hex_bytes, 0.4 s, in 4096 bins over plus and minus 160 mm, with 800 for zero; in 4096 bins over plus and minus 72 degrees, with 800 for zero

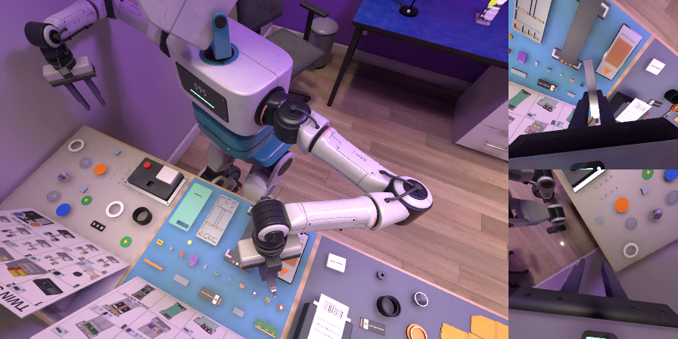R -565 678 652, 0 100 0, -91 0 -41, 41. L 50 690 86, 5 97 -23, 98 0 21, 19. Base. Camera 826, 1 87 49, 100 -2 0

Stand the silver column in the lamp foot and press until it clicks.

800800800800800800AEC95E34278B8CD6D2A4BEED800800800
